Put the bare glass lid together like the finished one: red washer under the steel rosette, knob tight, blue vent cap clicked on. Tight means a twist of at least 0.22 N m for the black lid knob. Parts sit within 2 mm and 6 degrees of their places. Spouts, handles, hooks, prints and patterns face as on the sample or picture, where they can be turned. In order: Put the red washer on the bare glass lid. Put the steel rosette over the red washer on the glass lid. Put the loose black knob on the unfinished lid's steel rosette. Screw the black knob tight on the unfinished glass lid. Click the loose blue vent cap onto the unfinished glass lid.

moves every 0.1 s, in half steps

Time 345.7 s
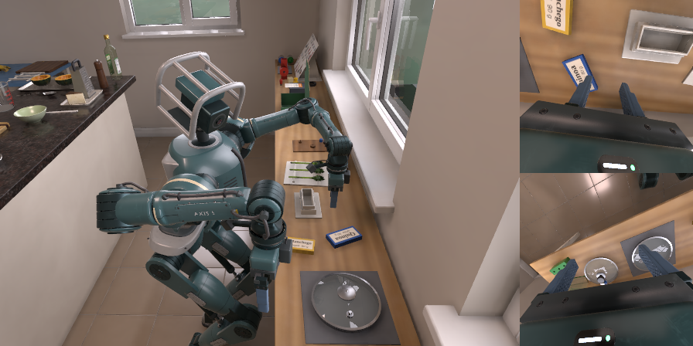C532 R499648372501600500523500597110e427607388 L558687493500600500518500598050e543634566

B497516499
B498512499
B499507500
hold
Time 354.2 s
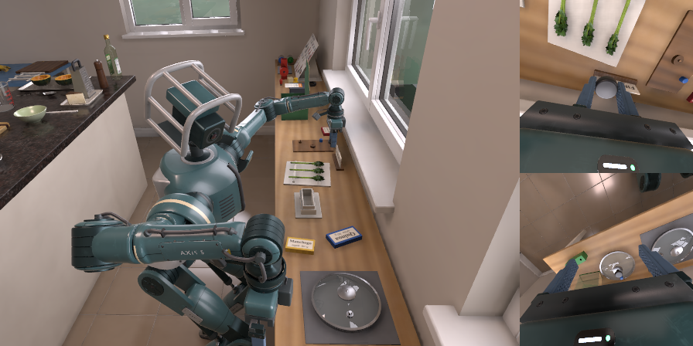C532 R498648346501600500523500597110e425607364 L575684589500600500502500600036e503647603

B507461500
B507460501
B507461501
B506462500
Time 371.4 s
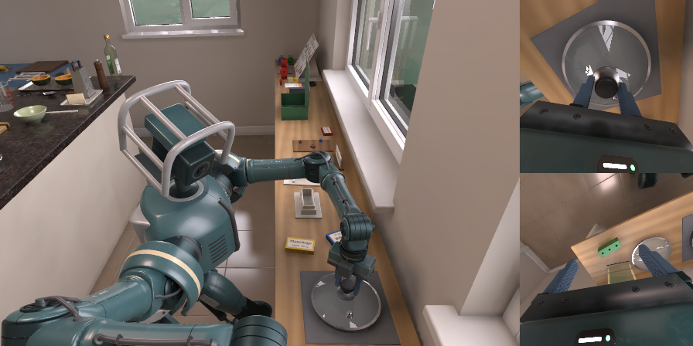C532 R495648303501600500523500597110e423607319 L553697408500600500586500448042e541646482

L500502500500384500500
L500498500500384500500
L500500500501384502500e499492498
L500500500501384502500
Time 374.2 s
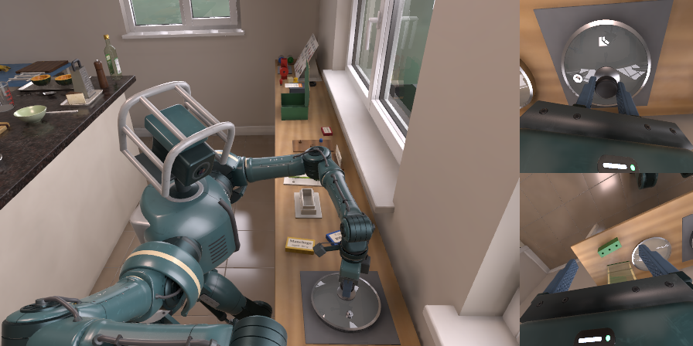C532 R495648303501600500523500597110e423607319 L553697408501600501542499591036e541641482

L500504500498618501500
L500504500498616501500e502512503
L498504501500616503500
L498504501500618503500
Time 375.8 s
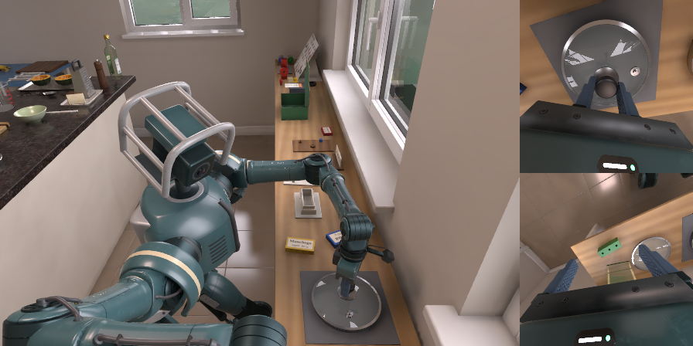C532 R495648303501600500523500597110e423608319 L553698408500600500448500415042e541648483

L499504498503440500500
L500498500500392500500e500492500
L500496500500384500500
L500496500502384499500e499488498
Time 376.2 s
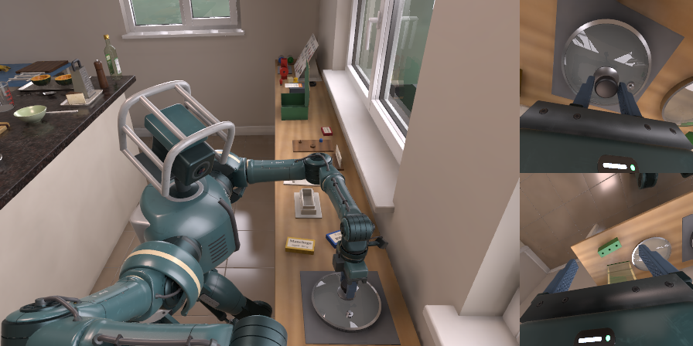C532 R495648303501600500523500597110e423607319 L553698408500600500519500402042e541647482

L500500500502384499500
L500498500500382500500e499488498
L500500500500382500500
L500500500500384500500
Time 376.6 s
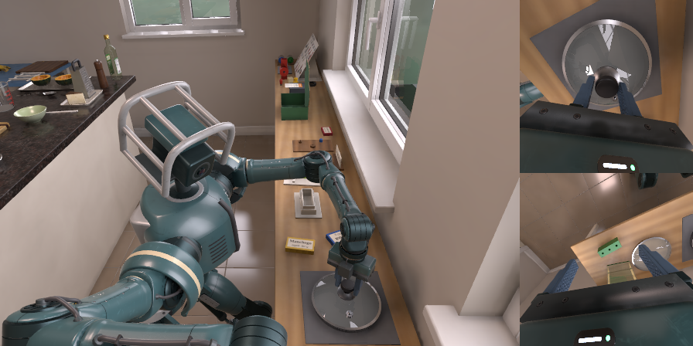C532 R495648303501600500523500597110e423608319 L553697408500600500586500448042e541645482

L500500500500384500500
L500500500500384500500e499488498
L500500500500384500500
L500500500502384499500
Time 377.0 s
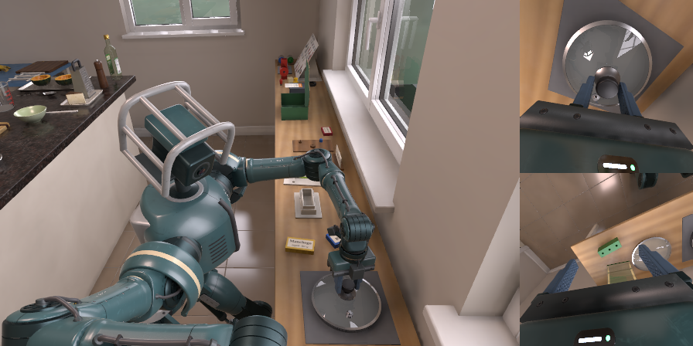C532 R495648303501600500523500597110e423607319 L552697408500600500596500529042e541644482

L500500500500382500500
L500500500500382500500e499488498
L500500500500384500500
L500500500500384500500
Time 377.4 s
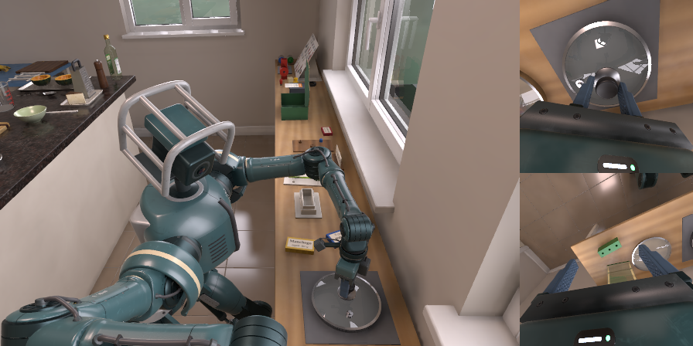C532 R495648303501600500523500597110e423607319 L552697408500600500543500590042e541642482

L500500500500384500500e497488500
L501500502500382500500
L500500500500382500500
L500500500500384500500e498486497
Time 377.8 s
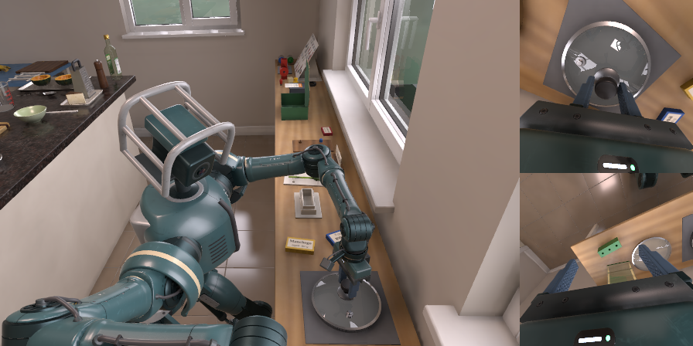C532 R495648303501600500523500597110e423608319 L553698408500600500461500592042e540640482

L500500500500384500500
L500498500500384500500
L500500500500392500500
L500500500500430500500e498488497
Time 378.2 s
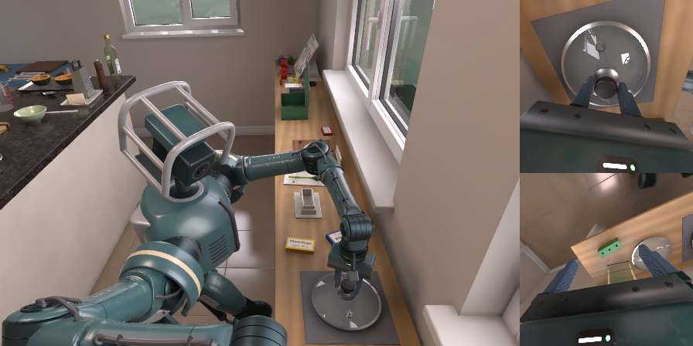C532 R495648303501600500523500597110e423607319 L553697408500600500408500538042e540638482

L500500500500472500500
hold
hold
L501502502500546500488
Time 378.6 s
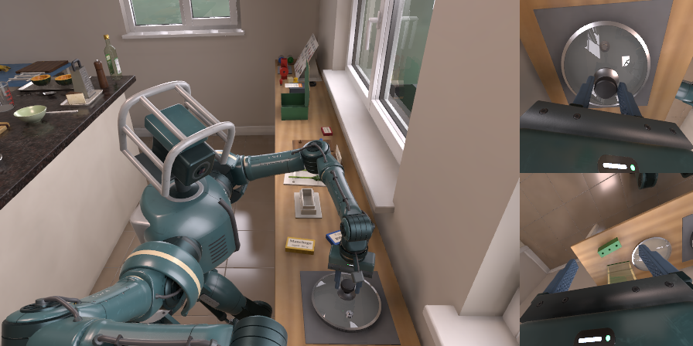C532 R495648303501600500523500597110e423607319 L553697408500600500406500535042e540636482

L501502502500594500500
L500502500500616500500e503514500
L499502498500616500500
L499502498501616502500
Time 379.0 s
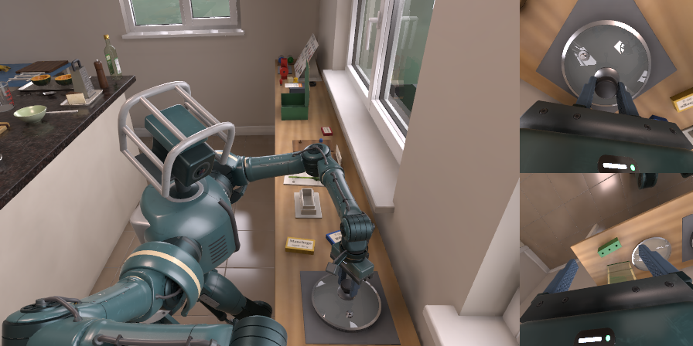C532 R495648303501600500523500597110e423608319 L553698408500600500452500588036e540639482

L499502498501616502492e502510499
L500502500500618500500
L500502500501618502500
L500502500501616502500e502510499
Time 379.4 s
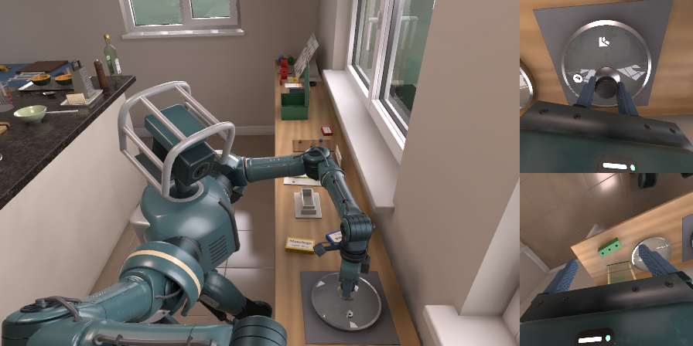C532 R495648303501600500523500597110e423608319 L553698408500600500543500590036e541642482

L499502498500612500500
L499502498500586500500
L500502500500558500500
L500502500498542501500
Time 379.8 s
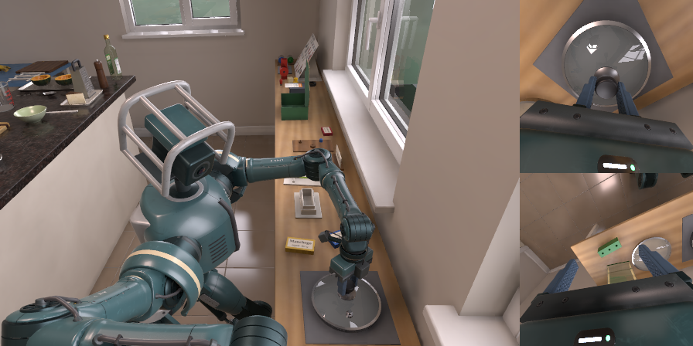C532 R495648303501600500523500597110e423607319 L553698408500600500584500554036e541643482

L500502500498538501500
L499502498500538500500e499496498
L499502498498544501500
L499504498498570501500
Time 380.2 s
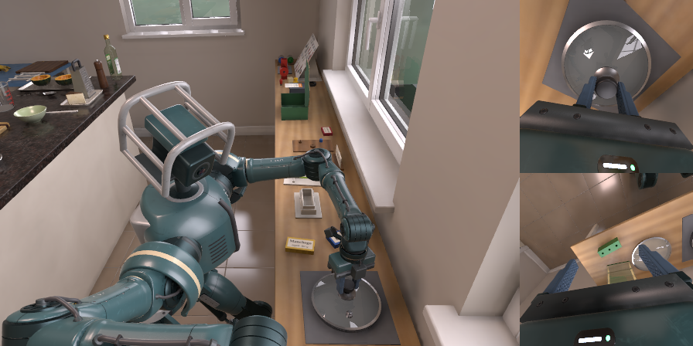C532 R495648303501600500523500597110e423608319 L553698408501600500597499525036e541643482

L500504500500598503500
L499504498500612503500e502510499
L499504498500616503500
L499504498500618503500
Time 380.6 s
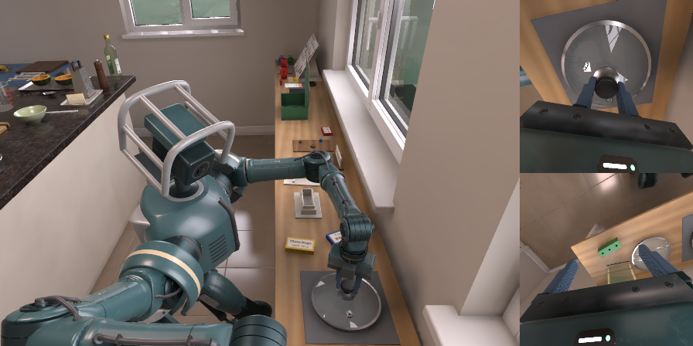C532 R495648303501600500523500597110e423607319 L553698408501600500591499458036e541645482

L499504498500618503500e500506500
L499504498500616503500
L499504498501616502500
L499504498501616502500
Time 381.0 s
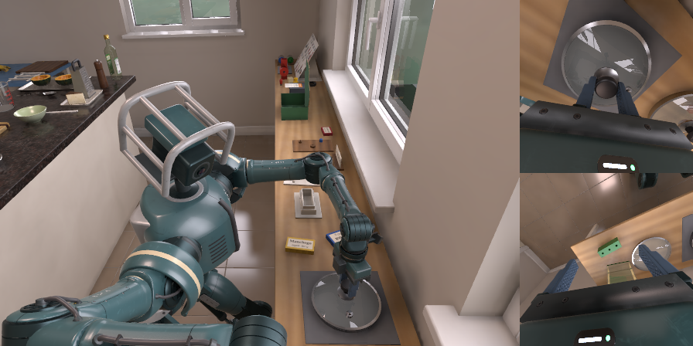C532 R495648303501600500523500597110e423608319 L553698408501600500519500402036e541647482

L499504498501618502500e500506497
L499504498501618502500
L499504498501602502510
L499504498501524502506e499496498
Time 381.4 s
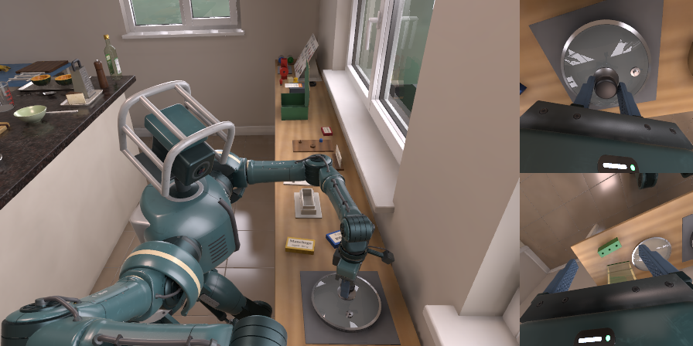C532 R495648303501600500523500597110e423607319 L553698408500600500448500415045e542648482

L500502500500438500500
L501496502502392499500
L500496500500384500500
L500498500500384500500e500494500
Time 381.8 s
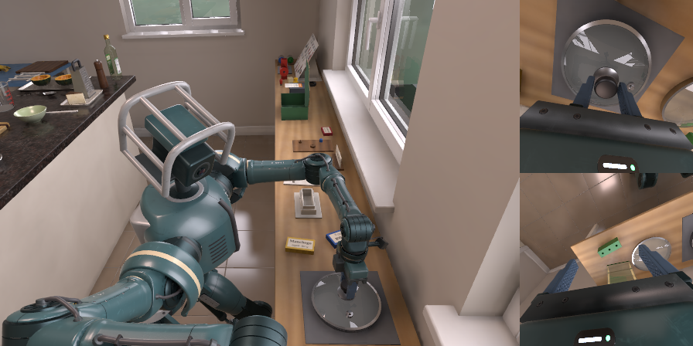C532 R495648303501600500523500597110e423608319 L553698408500600500508500400042e541647482

L500500500500384500500
L500500500502384499500e499490498
L500500500500384500500
L500498500500384500500
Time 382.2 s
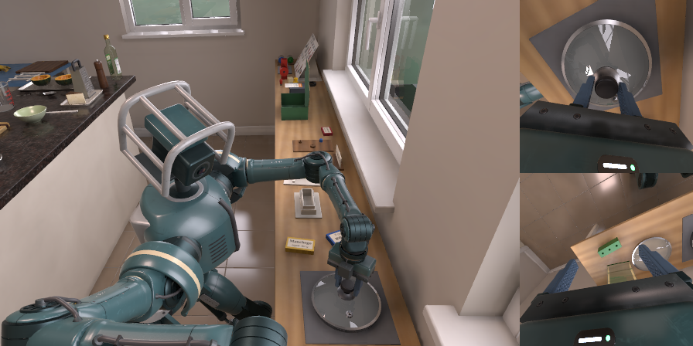C532 R495649303501600500523500597110e423607319 L553698408500600500579500439042e541646482

L500498500500382500500e499490498
L500500500503382500500
L500500500500384500500
L500502500500384500500e498490501
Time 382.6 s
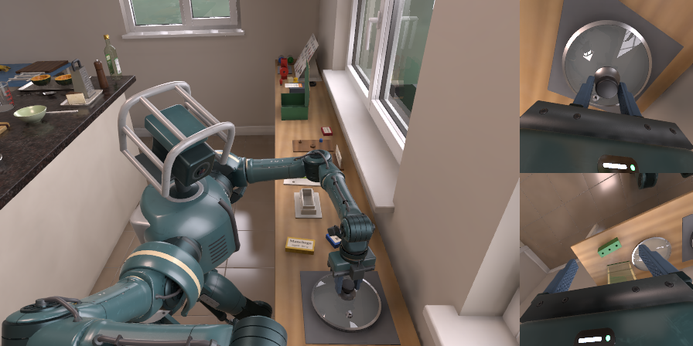C532 R495648303501600500523500597110e423608319 L553698408500600500596500529042e541644482

L501500502500384500500
L500498500502384499500
L500500500500382500500e499490498
L500502500500382500500
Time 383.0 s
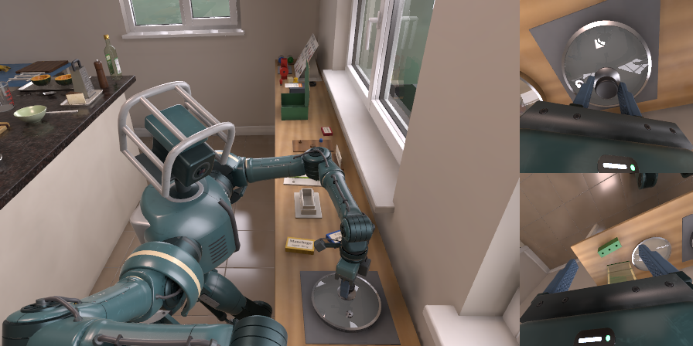C532 R495648303501600500523500597110e423608319 L553698408500600500542500591042e541642482

L500500500500384500500
L500500500500384500500e499490498
L500500500500384500500
L500500500502384499500e496482498
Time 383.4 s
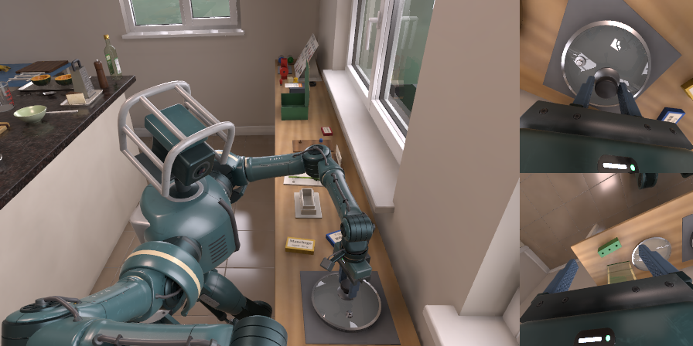C532 R495648303501600500523500597110e423607319 L553698408500600500471500596042e540640482

L500500500502384499500
L500498500500382500500
L500500500500390500500
L501500502500430500500e497488500
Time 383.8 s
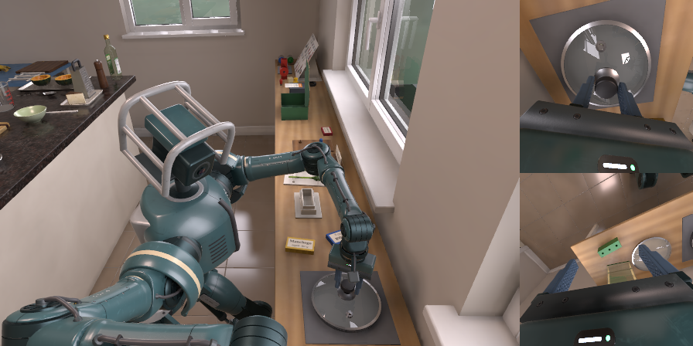C532 R495648303501600500523500597110e423608319 L553698408500600500410500544042e540638482

L500500500500472500500
hold
hold
L500500500500548500488
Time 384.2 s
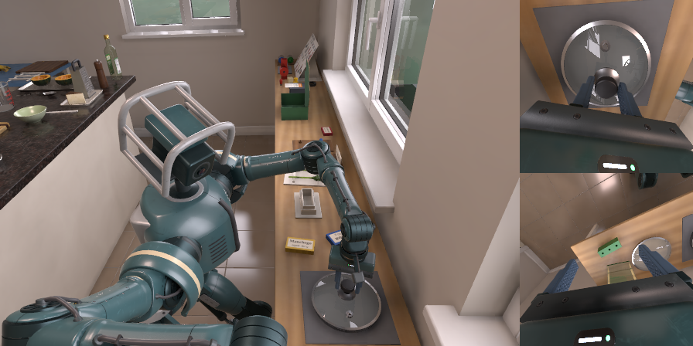C532 R495648303501600500523500597110e423608319 L553698408500600500406500535042e540637482

L500500500500594500500
L500502500500616500500
L500502500498616501500e503510500
L500504500498616501500
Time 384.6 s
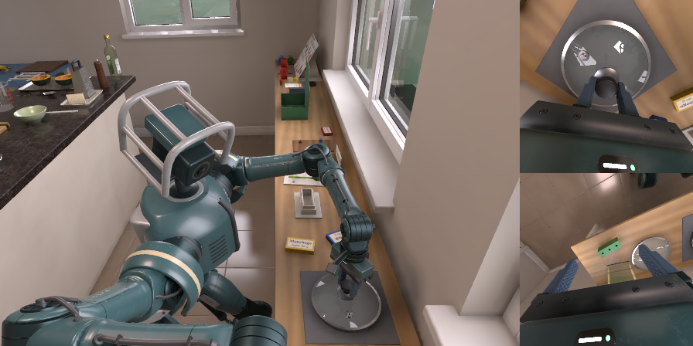C532 R495648303501600500523500597110e423607319 L553698408500600500461500592037e540639482

L500504500498616501492
L500504500500618500500
L500504500498618501500e501508502
L500504500498616501500
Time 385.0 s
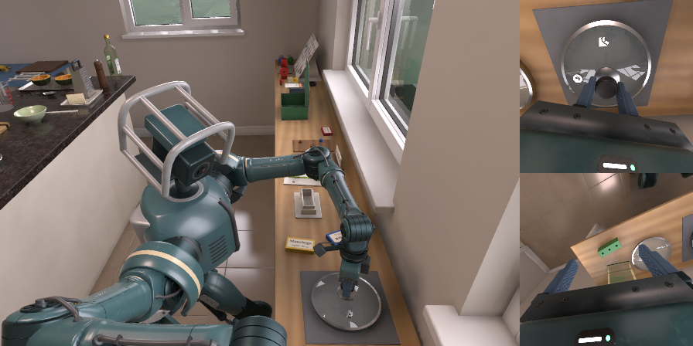C532 R495648303501600500523500597110e423608319 L553698408500600500543499590036e541642482

L499504498498616501500
L499504498498616501500
L499504498498618501500e501508502
L499504498500618503500
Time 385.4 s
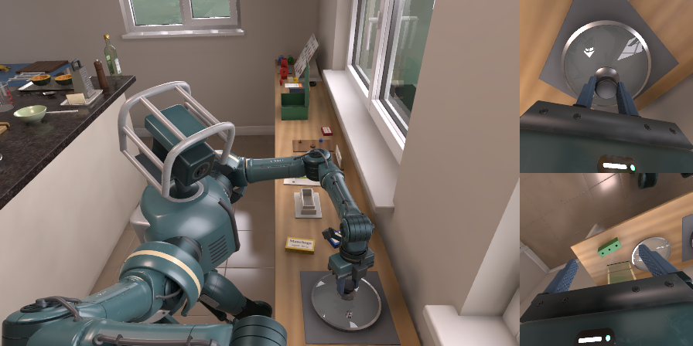C532 R495648303501600500523500597110e423608319 L553698408501600500592499539036e541644482

L499504498500616503500
L499504498500616503500
L499504498500618503500e501510502
L499504498500618503500
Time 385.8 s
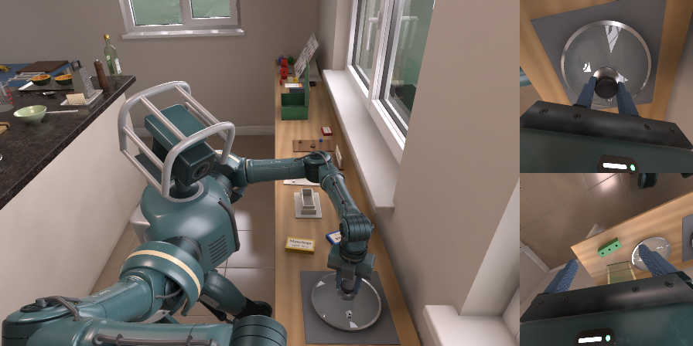C532 R495648303501600500523500597110e423607319 L553698408501600500591499458036e541646482

L499504498500618503500e500504500
L499504498501616504500
L499504498502616503500
L499504498501618502500e500506497
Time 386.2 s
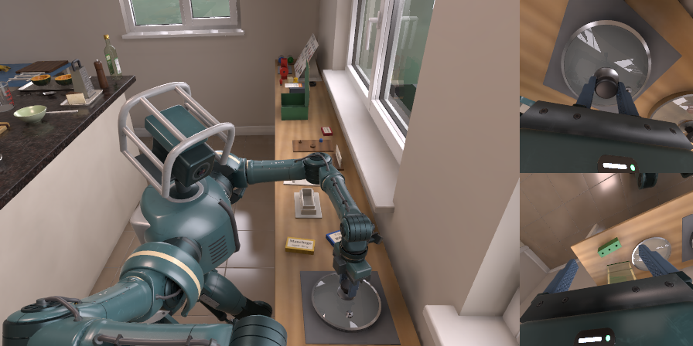C532 R495648303501600500523500597110e423608319 L553698408501600500529499404036e541647482

L497506500501618502500
L497504500501616502500
L499504498501602502510
L499504498501524502506e499496496
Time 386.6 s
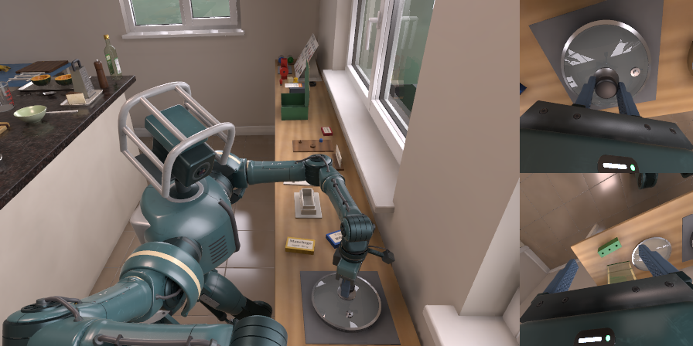C532 R495648303501600500523500597110e423608319 L553698408500600500451500413038e542648482

L500504500502440499500
L500498500502394499500
L498498501500384500500
L500498500500382500500e500492500
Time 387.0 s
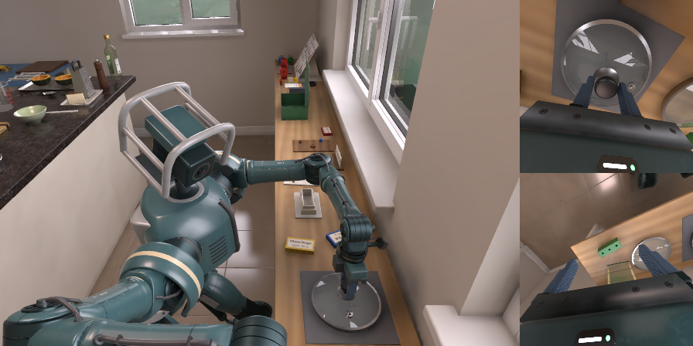C532 R495648303501600500523500597110e423608319 L553698408500600500519500402042e541647482

L500498500500382500500
L500500500500384500500
L500502500501384502500e499494498
L500500500503384500500
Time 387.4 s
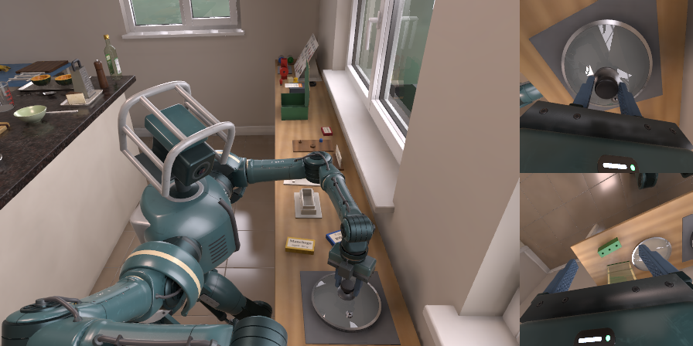C532 R495649303501600500523500597110e423608319 L553698408500600500586500448042e541646482

L500498500502392499500
L500500500500430500500
L500500500500472500500
hold
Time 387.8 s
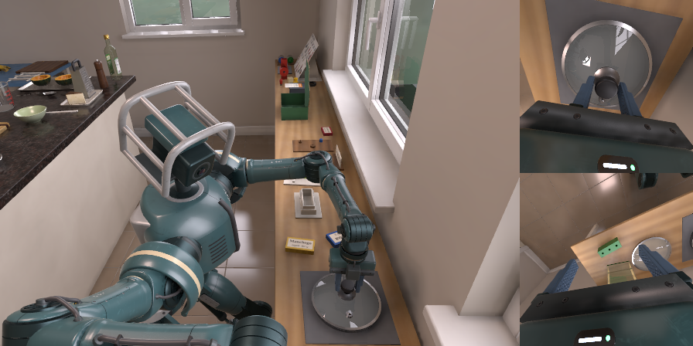C532 R495648303501600500523500597110e423608319 L553698408500600500599500488042e541645482

hold
L501500502500546500482e500498500
L501500502500594500500
L500502500498616501500
